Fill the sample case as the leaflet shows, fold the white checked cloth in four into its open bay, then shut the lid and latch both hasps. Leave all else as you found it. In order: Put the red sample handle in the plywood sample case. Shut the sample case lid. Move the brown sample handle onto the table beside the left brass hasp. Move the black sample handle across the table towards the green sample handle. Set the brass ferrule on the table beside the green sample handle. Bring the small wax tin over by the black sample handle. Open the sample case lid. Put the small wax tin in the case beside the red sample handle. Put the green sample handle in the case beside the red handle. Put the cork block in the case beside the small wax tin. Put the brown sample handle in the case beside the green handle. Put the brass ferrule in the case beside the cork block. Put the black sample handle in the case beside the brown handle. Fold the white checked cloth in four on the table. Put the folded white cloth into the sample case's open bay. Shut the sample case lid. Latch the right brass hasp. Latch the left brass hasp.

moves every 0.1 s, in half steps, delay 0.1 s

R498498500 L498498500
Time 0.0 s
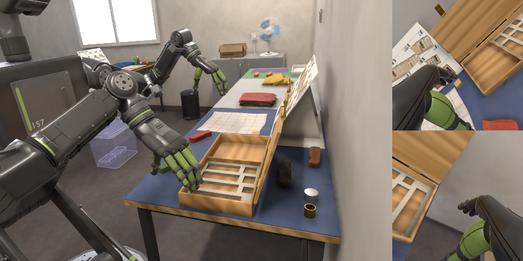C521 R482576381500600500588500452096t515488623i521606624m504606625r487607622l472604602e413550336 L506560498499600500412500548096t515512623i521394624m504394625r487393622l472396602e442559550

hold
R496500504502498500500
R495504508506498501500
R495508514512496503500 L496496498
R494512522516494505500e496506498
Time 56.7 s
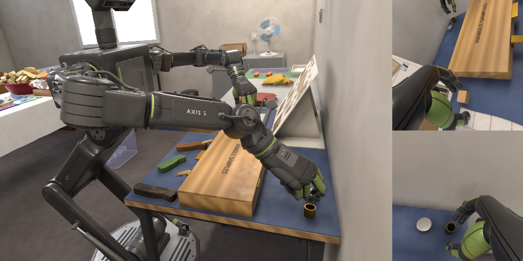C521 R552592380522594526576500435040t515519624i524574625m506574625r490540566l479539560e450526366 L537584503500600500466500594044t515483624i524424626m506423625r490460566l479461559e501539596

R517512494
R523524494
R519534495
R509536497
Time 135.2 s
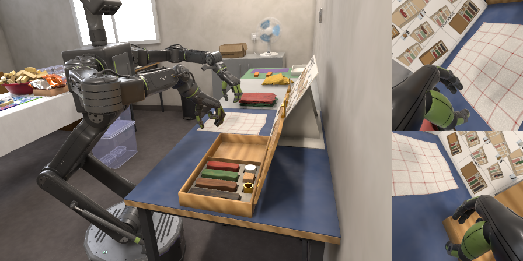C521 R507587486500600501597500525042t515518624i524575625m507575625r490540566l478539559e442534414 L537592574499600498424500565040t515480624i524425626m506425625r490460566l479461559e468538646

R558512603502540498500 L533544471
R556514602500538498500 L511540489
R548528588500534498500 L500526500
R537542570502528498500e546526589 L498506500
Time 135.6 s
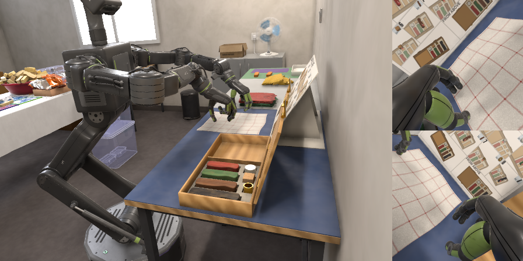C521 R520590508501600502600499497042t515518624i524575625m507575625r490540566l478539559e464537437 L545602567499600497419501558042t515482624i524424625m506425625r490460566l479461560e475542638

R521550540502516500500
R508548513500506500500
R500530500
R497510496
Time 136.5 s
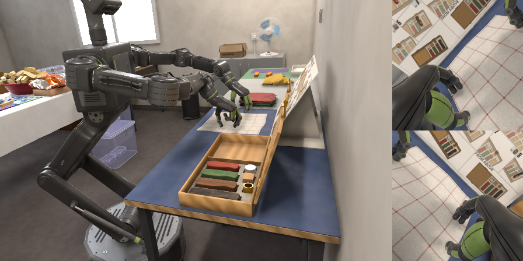C521 R526602518501600502599499484042t515518624i524575625m507575625r490540566l478539559e471544451 L545603567499600497419501558042t515482624i524424625m506425625r490460566l479461560e474543638

R497498496 L497496496
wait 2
L498498498
hold
R500502498 L500504498
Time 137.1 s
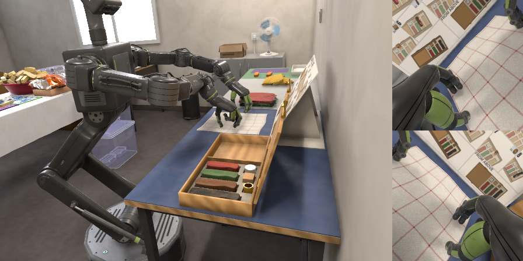C521 R526602518501600502599499484042t515518624i524575625m507575625r490540566l478539559e471544450 L545603567499600497419501558042t515482624i524424625m506425625r490460566l479461560e475543638

R503510496 L503514496
R505514495 L503518496
R502510498 L502512498
R498506500 L498504498502498498500
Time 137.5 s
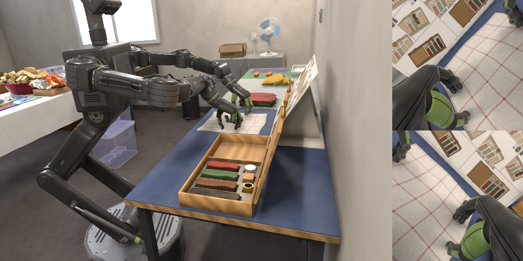C521 R527604517501600502599499484042t515518624i524575625m507575625r490540566l478539559e470545451 L546606567499600497419501558042t515482624i524424625m506425625r490460566l479461560e475544637

R498504500 L496504499
R500504498 L498504500500500500500
R500504498 L498506500t500499500
hold
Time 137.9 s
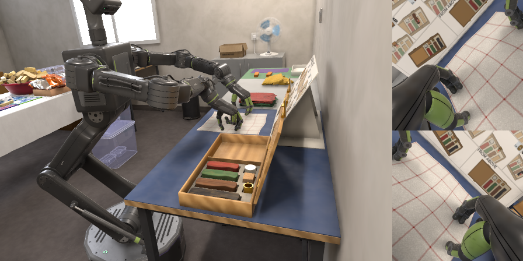C521 R527605518501600502599499484042t515518624i524575625m507575625r490540566l478539559e470546451 L546606567500600497418501558042t515482624i524424625m506425625r490460566l479461560e475544636

hold
R498502498t500500501
L498504498
hold
R498504498
Rt500505500i500496500m500496500 Lt500495500i500504500m500505500
hold
R500504498500500498500t500505500i500496500m500496501 L498504500t500495500i500505500m500505500
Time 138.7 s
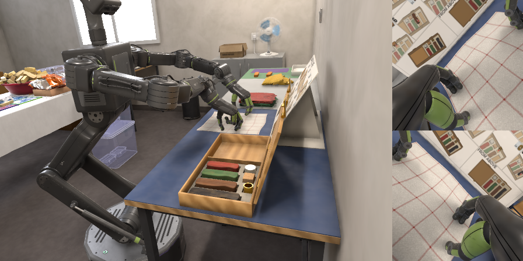C521 R527605518501600502599499484041t515519625i524575625m507574625r490540566l478539559e470546451 L546606566500600497418501558041t515482624i524425625m506426625r490460566l479461560e475544636

R500502498t500505500i500496501m500496501 Lt500495500i500504500m500505500
Rt500505500i500496500m500496500 Lt500495500i500504500m500505500
Rt500506500i500495500m500494500 Lt500495500i500504500m500505500
Rt500506500i500493500m500494500 Lt500494500i500504500m500505500
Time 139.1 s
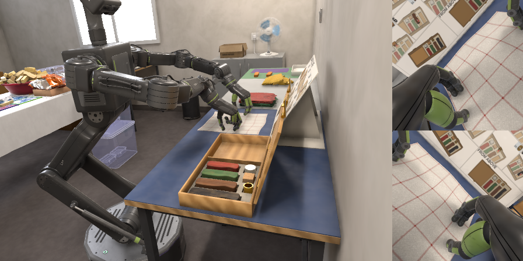C521 R527605518502600502599499484031t515523625i524569626m507569626r490540566l478539559e470546451 L546606567500600497418501558031t515478625i524431625m506433625r490460566l479461560e475544636

Rt500506500m500495500 Lt500494500i500504500m500505500
Rt500506500i500494500m500494500 Lt500494500i500504500m500505500
Rt500506500i500493500m500494500 Lt500494500i500505500m500506500
Rt500507500i500494500m500494500 Lt500493500i500505500m500506500
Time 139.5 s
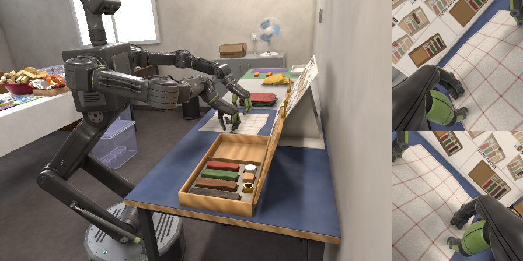C521 R527605518502600502599499484019t515528625i524562626m507562626r490540566l478539559e470546451 L546606567500600497418501558021t515474625i524436625m506439626r490460566l479461560e475544636

Rt500507499i500493499m500494499 Lt500493500i500505500m500506500
Rt500508499i500493499m500494499 Lt501493499i500505500m500506499
Rt500507500i500494500m500494500 L496504499t501493499i500505500m500506499
Rt500505500i500495500m500495500 Lt501493500i500505500m500505500
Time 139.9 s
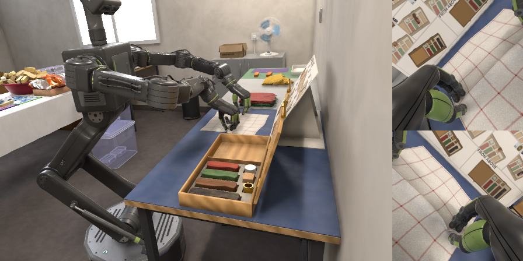C521 R527605518502600502599499484004t515535625i524554625m507554625r490540566l478539559e470546451 L546606567500600497418501558008t514467625i524442625m506447625r490460566l479461560e475544636

Rt501507500i499494499m499494500 L498502498t500495500i500505500m500505500
Rt501506499i499497499m499498499 Lt500495500i500506500
Rt501513496i498495498m499494497r500500499l501500499 L498504500t500493500i500506500
Rt502519493i497492497m499491495r500500497l501500497 Li500505499
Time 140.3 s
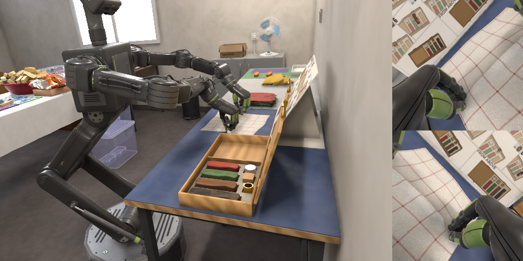C521 R527605518502600502599498484000t514537626i524549625m506552627r490540566l478539559e470546451 L546606566500600497418502558000t515462625i524448626m507452625r490460566l479461560e475544636

Rt503523491i497490496m499489494 Lt500492499
Rr500500497 Lt500492497i499503499m499503498
Rr500500497l500500498 Lt501485495i497507498m499507497r500500498l500500498
Rl500500498 Lt502478492i496509496m498510495r500500497
